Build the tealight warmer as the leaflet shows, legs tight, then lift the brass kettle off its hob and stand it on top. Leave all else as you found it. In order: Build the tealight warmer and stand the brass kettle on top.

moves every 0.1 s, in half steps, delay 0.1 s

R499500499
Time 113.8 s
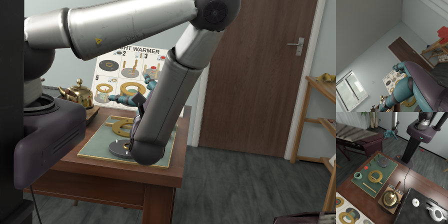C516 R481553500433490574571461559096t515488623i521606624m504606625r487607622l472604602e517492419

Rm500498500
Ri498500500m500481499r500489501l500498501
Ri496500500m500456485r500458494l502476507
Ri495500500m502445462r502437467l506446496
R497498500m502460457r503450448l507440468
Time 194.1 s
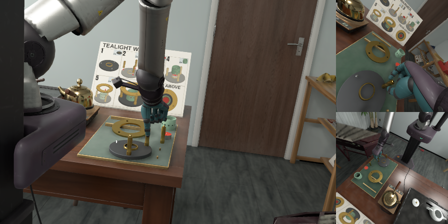C516 R495596540501600506518494598007t509531625i523563625m506545569r490541562l479540556e491469465

Rt503509500i499491499
Rt509512498i495488497
Rt510512498i494489496
Rt510506499i496493498
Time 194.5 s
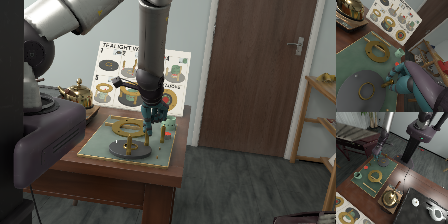C516 R495596540501600506518494598000t506540625i526553625m506545569r490541562l479540556e491469465

Rt509505499
Rt510506498i497493497
Ri496492496
Rt510509497i495492496
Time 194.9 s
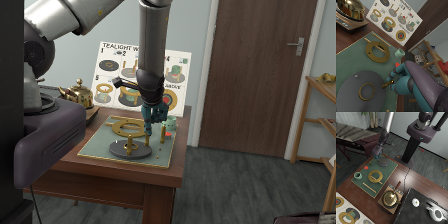C516 R495596540501600506518494598000t508539625i524555625m506545569r490541562l479540556e491469465

Rt510510496
Rt510511496i497490496
hold
hold
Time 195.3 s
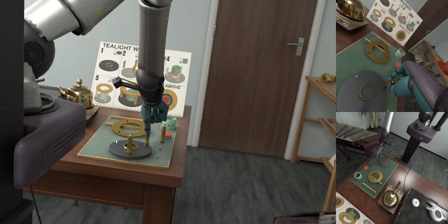C516 R494596540501600506518494598001t512536625i518558626m506545569r490541562l479540556e491469465

Rt503498500i499503500
Rt502495500i499505500
Rt500496499
Rt494498499i504502499
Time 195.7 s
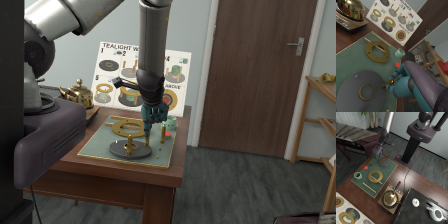C516 R495596540501600506518494598005t516533625i516561626m506545569r490541562l479540556e491469465

Rt489502500i509499500
Rt488505500i511495500
Rt493507500i508494500
Rt500509500i501492499
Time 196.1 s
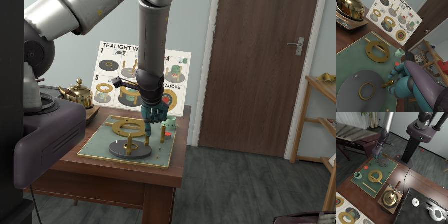C516 R495596540501600506518494598006t506533625i525562625m506545569r490541562l479540556e491469465

Rt507511499i496490497
Rt510512498i494488496
Rt511507499i496493498
hold
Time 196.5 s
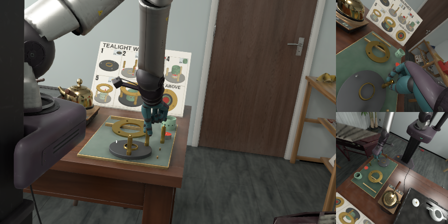C516 R495596540501600506518494598000t506541625i525554624m506545569r490541562l479540556e491469465

Rt510506498i497493497
Ri496492496
Rt510509497i496492496
Rt510510496i496491496
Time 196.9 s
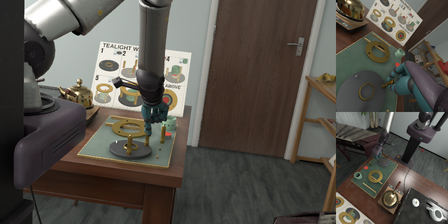C516 R495596540501600506518494598000t508538625i523556625m506545569r490541562l479540556e491469465

Ri497490496
Rt509512496
hold
Rt503499500i498502500
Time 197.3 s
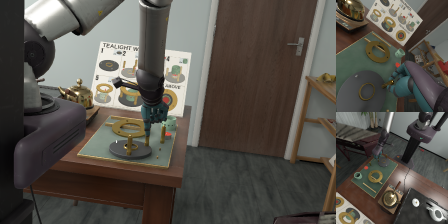C516 R495596540501600506518494598002t513535625i517559625m506545569r490541562l479540556e491469465

Rt502496500i498505500
hold
Rt497497499i503503499
Rt492500500i508500500
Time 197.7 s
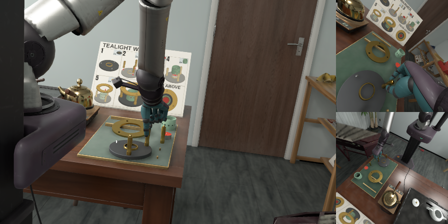C516 R495596540501600506518494598007t516532625i515562625m506545569r490541562l479540556e491469465

Rt488504500i511496500
Rt490506500i510494500
Rt496508499i503493499
Rt504510499i497491498
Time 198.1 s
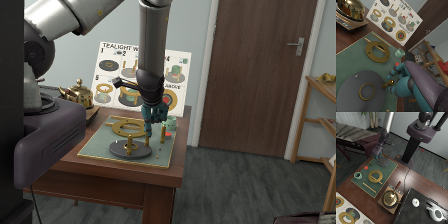C516 R495596540501600506518494598004t504534625i527560625m506545569r490541562l479540556e491469465

Rt509512498i494488497
Rt512508499i496492498
hold
Ri497494497
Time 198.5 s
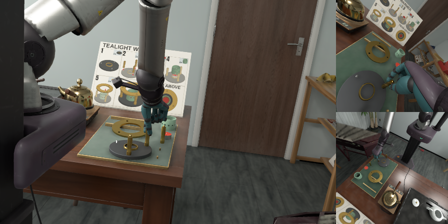C516 R494596540501600506518494598000t507541624i524554625m506545569r490541562l479540556e491469465

Rt509506498i496493497
Rt510508497i496492496
Ri496491496
Rt510510496
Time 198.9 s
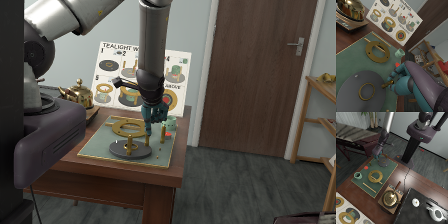C516 R495596540501600506518494598000t509538625i522557625m506545569r490541562l479540556e491469465

Ri497489496
Rt509512496
Rt504499500i498501500
Rt503497500i500503500
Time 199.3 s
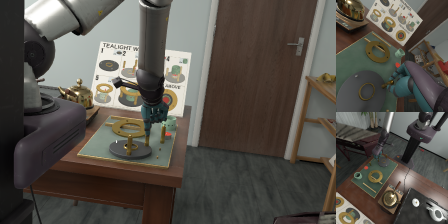C516 R495596540501600506518494598002t514535625i516559625m506545569r490541562l479540556e491469465

Rt501496500i499505500
Rt499497499i501503499
Rt494499500i506501500
Rt489503500i510498500
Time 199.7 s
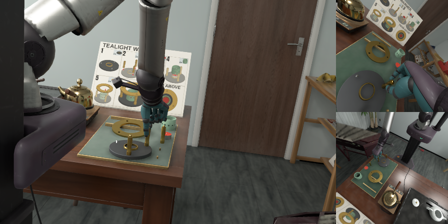C516 R495596540501600506518494598008t516531625i516563625m506545569r490541562l479540556e491469465

Rt488506500i511495500
Rt493507500i506494500
Rt502509499i500492498
Rt508511499i495489497
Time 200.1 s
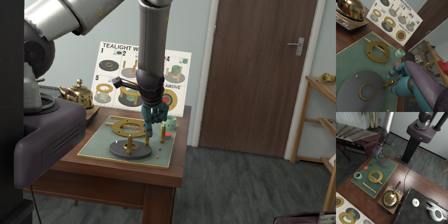C516 R495596540501600506518494598001t503536625i528559625m506545569r490541562l479540556e491469465

Rt510511498i494488496
Rt511507499i496493498
hold
Rt510507498i497493497
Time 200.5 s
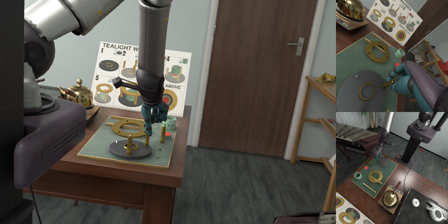C516 R494596540501600506518494598000t507540625i524554625m506545569r490541562l479540556e491469465

Rt510508497
Ri496492496
Rt510510496i496491496
hold
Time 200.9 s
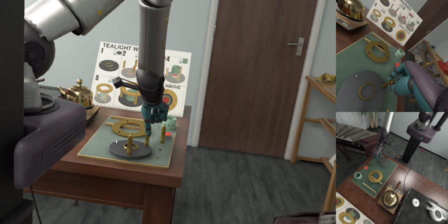C516 R495596540501600506518494598000t509537625i521557625m506545569r490541562l479540556e491469465

Rt509513496i498489496
hold
Rt503499500i498502500
Rt501496500i499505500
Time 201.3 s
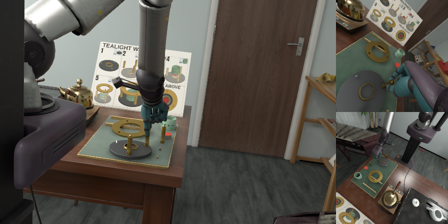C516 R495596540501600506518494598002t515535625i516559625m506545569r490541562l479540556e491469465

Rt500496499
Rt496498499i504503499
Rt491501500i509499500
Rt488504500i511496500
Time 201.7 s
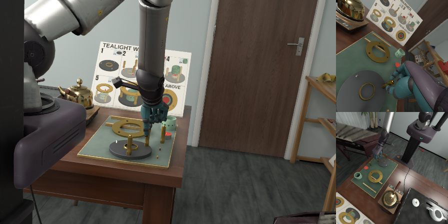C516 R494596540501600506518494598008t515531624i516563625m506545569r490541562l479540556e491469465

Rt491506500i508494500
Rt498508499i502493499
Rt506511499i497490498
Rt510512498i495488496
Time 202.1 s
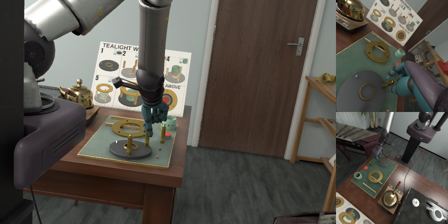C516 R495596540501600506518494598000t503537624i527557625m506545569r490541562l479540556e491469465

Rt511507499i496492498
hold
Rt509506498i496493497
Rt509507498
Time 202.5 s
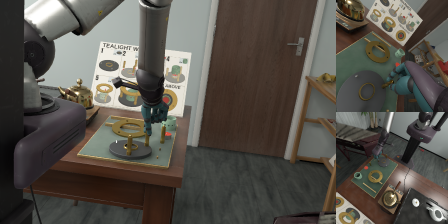C516 R495596540501600506518494598000t508540625i524554625m506545569r490541562l479540556e491469465

Rt509508497i496492496
Rt509510497i496491496
Rt510511496
Ri498489496
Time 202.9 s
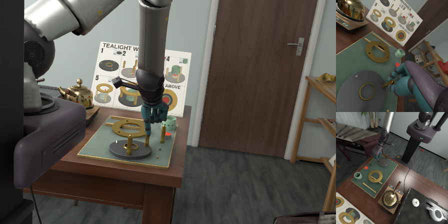C516 R494596540501600506518494598000t510537625i520557625m506545569r490541562l479540556e491469465

hold
Rt503499500i498501500
Rt502496500i499504500
Rt501496499i499505499
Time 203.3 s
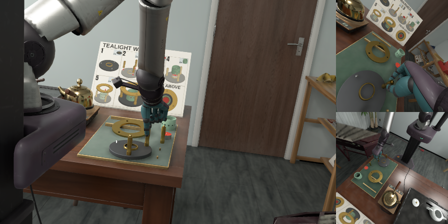C516 R495596540501600506518494598003t515535625i516559626m506545569r490541562l479540556e491469465

Rt498497499i502503499
Rt492500500i506501500
Rt488503500i510497500
Rt489506500i510494500
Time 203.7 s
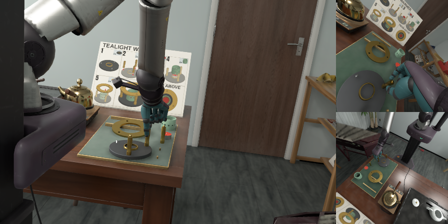C516 R495596540501600506518494598008t513531624i518563625m506545569r490541562l479540556e491469465

Rt495507500i505493500
Rt503509500i498491499
Rt509512499i494489497
Rt510511498i495489496
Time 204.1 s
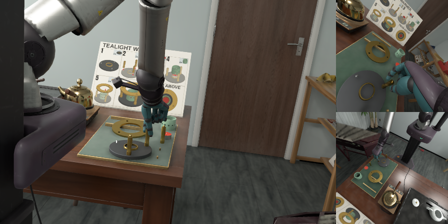C516 R495596540501600506518494598000t504538625i527556625m506545569r490541562l479540556e491469465

Rt511507498i497493497
Ri497493497
Rt511508498
Rt511509497i496492496
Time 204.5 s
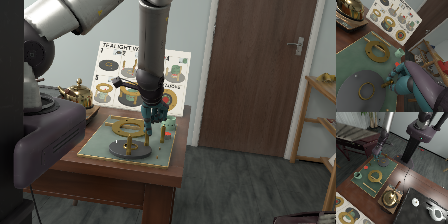C516 R495596540501600506518494598000t507538625i524555625m506545569r490541562l479540556e491469465

Ri496491496
Rt511511496i496490496
Ri497489496
Rt509513496
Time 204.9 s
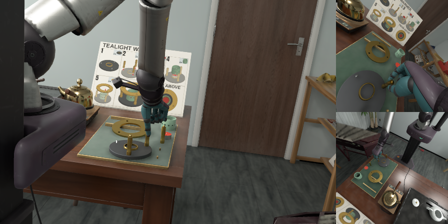C516 R495596540501600506518494598001t511535625i519558625m506545569r490541562l479540556e491469465

hold
Rt502498500i499503500
Rt502496500i500505500
Rt500496499
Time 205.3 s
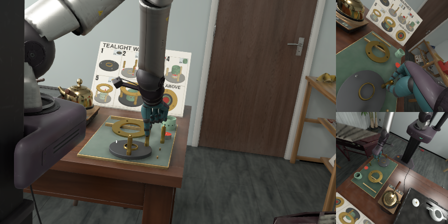C516 R495596540501600506518494598003t515534625i516560626m506545569r490541562l479540556e491469465

Rt495498500i505502500
Rt489502500i509499500
Rt488505500i511495500
Rt492507499i507494499
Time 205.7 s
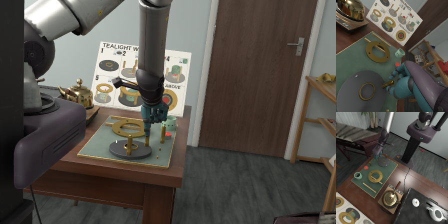C516 R494596540501600506518494598008t510531625i521563625m506545569r490541562l479540556e491469465

Rt500508499i501492498
Rt507511499i496490498
Rt510512498i494488497
Rt511507499i496493498
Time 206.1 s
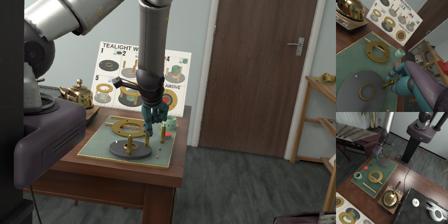C516 R495596540501600506518494598000t505539624i526555624m506545569r490541562l479540556e491469465

Rt511507499
Rt511508498i497493497
Rt511509497i496492496
hold
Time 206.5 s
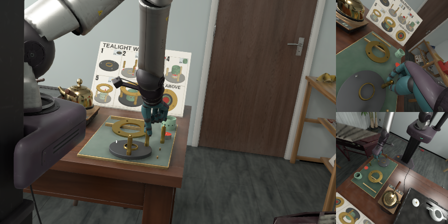C516 R495596540501600506518494598000t507538625i523556625m506545569r490541562l479540556e491469465

Rt511511496i497490495
Ri497490496
hold
Rt508513496
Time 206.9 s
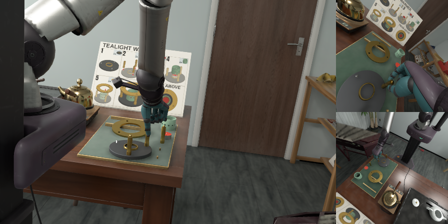C516 R495596540501600506518494598001t511535625i519558625m506545569r490541562l479540556e491469465

Rt503499500i498501500
Rt503496500i499504500
Rt502496500i499505500
Rt498497500i503503500
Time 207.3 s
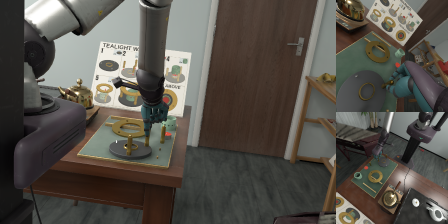C516 R495596540501600506518494598005t515533625i516561625m506545569r490541562l479540556e491469465

Rt492500500i508500500
Rt488504500i511496500
Rt489506500i509494500
Rt496508499i503493499
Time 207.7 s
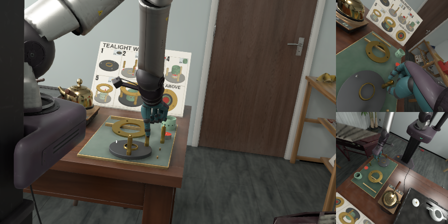C516 R495596540501600506518494598007t508532625i524562625m506545569r490541562l479540556e491469465

Rt504510499i497491498
Rt510512498i494488497
Rt512508499i496492498
hold
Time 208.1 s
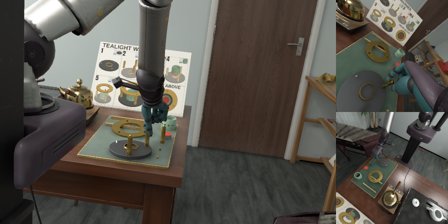C516 R495596540501600506518494598000t505539625i525554625m506545569r490541562l479540556e491469465

Ri497493497
Rt509508497i496493496
Rt510508497i496492496
Rt510510496i496491496
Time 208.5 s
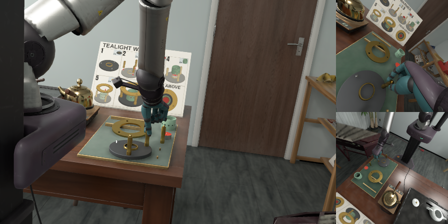C516 R495596540501600506518494598000t508538625i523556625m506545569r490541562l479540556e491469465

Rt510511496i497490496
Ri497489496
hold
Rt504513496
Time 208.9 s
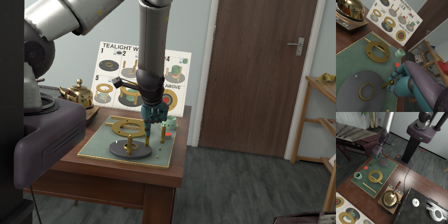C516 R495596540501600506518494598002t512535625i518558626m506545569r490541562l479540556e491469465

Rt503507497i501494497
Rt502499499i500502499
Rt502496500i499505500
hold
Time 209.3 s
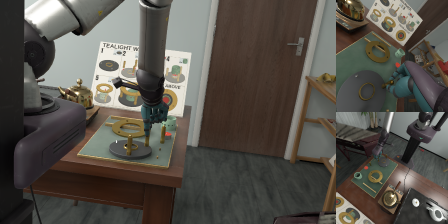C516 R495596540501600506518494598003t515534624i516560625m506545569r490541562l479540556e491469465

Rt500497500i500503500
hold
Rt499499500
Rt500501500i499500500
Rt499500500m500499504r500500502l500500501
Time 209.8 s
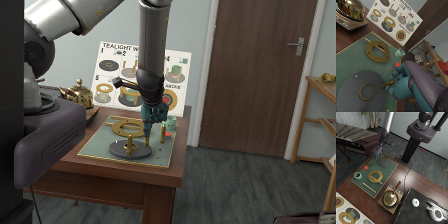C516 R495596540501600506518494598010t516530625i516564625m506545569r490541562l479540556e491469465

Rr500499503l500500502
Rt499503500i500499501m500499504r500499503l500499503
Rt500506500i501496500
Ri501495500
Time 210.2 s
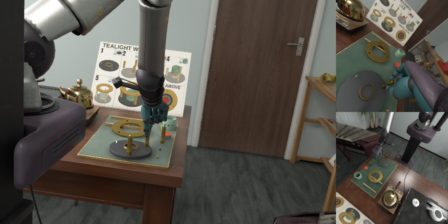C516 R495596540501600506518494598007t515532625i515564626m506544574r490540565l478539559e491469465

Ri500494500
Rt500502499i500499500
Rt500506498i500496498m500500499
Rt501511497i502492497m500500497r500500497l501500498
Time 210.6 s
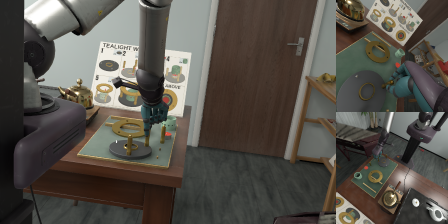C516 R495596540501600506518494598003t515534625i515561626m506544574r490540566l478539560e491469465

Rt501513496i502489496
Rm500500497r500500497l501501497
Rm500500497r500500497l501500497
Rm500500497l501500498
Rm500500497r500500497l500500498
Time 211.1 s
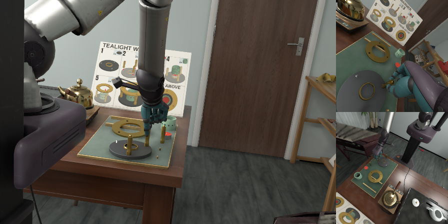C516 R495596540501600506518494598001t515535624i516560625m507544570r491540562l479540556e491469465

hold
Rm500500497r500500497l500500498
hold
Rm500500497r499501498l500501498
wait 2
Rm500501498r500501499l500501499
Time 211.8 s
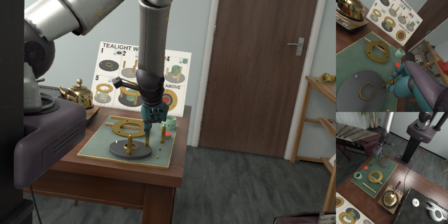C516 R495596540501600506518494598002t515535624i516560625m507544564r490541557l479541552e491469465

hold
hold
Rr500502499
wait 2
Rt501509497i501491497m500500501r500499501l500500501
Rt500498500i500502500m500500502r500499502
Rt499495500i501505500m500500503r500499503l500499502
Rt496497500i504504500l501499502
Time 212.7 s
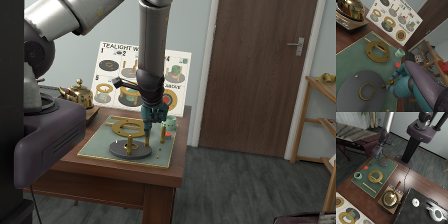C516 R495596540501600506518494598004t515533625i516561625m507545564r490542557l478541552e491469465

Rt492500500i508500500m500500502r500500502
Rt489505500i510496500m500500502l501500502
Rt491506500i508494500r500500502
Rt498508499i503493499m500500502
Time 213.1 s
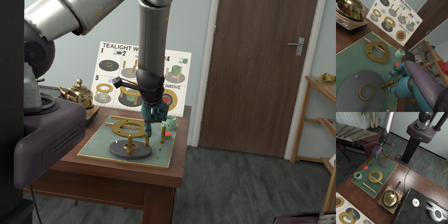C516 R495596540501600506518494598004t505534625i526561625m507545567r490542560l479540555e491469465

Rt506510499i497491498r500499501l500500501
Rt510512498i494488496
Rt511507499i495492498
Ri496493498
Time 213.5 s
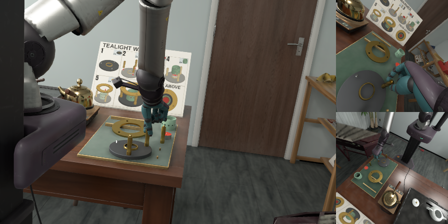C516 R495596540501600506518494598000t506540624i525554624m507545568r490541561l479540556e491469465

Rt509505499r500500501
Rt509507498i497493497
Rt510508497i497492496m500500501l500500501
Rt510509497i496492496
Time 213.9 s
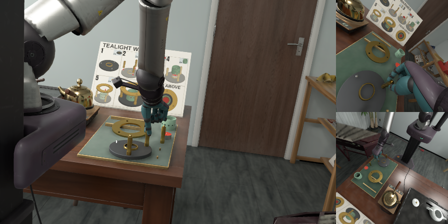C516 R495596540501600506518494598000t509539625i522556625m507545568r490541562l479540556e491469465

Rt510510496
Rt509512496i497490496
hold
Rt504499500i498501500
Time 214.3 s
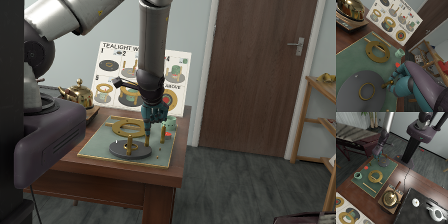C516 R495596540501600506518494598001t512536625i518559625m507545569r490541562l478540557e491469465

Rt502497500i499504500
Rt501496500i499505500
Rt499497500i502503500
Rt493499500i506501500
